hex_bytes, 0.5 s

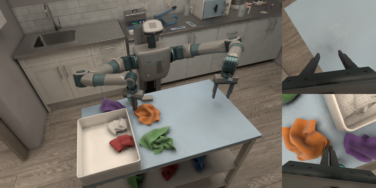R -108 902 873, 0 100 0, -95 0 31, 4. L 465 832 882, 0 100 0, -100 0 6, 80. Base. Camera 1761, -5 66 75, 100 7 0

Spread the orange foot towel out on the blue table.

81A7C160A800800800F378008008008008008005FB800800800
